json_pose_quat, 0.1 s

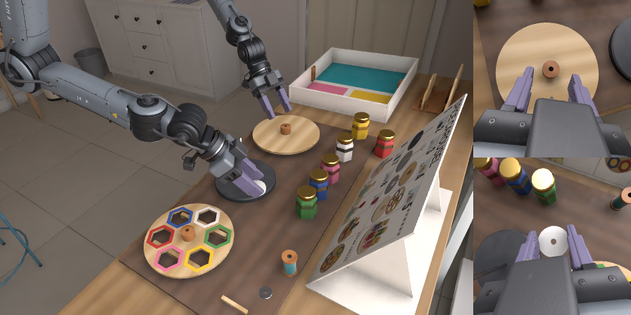R 300 -113 880, 51 32 -80, 53 -85 0, 43. L 173 221 853, 59 -25 -77, -38 -92 0, 54. Base. Camera 631 -571 1402, -50 61 -62, 82 57 -10
{"right": {"position": [0.300, -0.113, 0.880], "rotation": [0.088, -0.911, -0.262, -0.305], "gripper": 0.043}, "left": {"position": [0.173, 0.221, 0.853], "rotation": [0.066, 0.922, -0.185, 0.334], "gripper": 0.054}, "base": [0.000, 0.000, 0.000]}

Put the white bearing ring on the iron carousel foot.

{"right": {"position": [0.269, -0.083, 0.909], "rotation": [0.097, -0.906, -0.285, -0.297], "gripper": 0.034}, "left": {"position": [0.173, 0.222, 0.853]}}
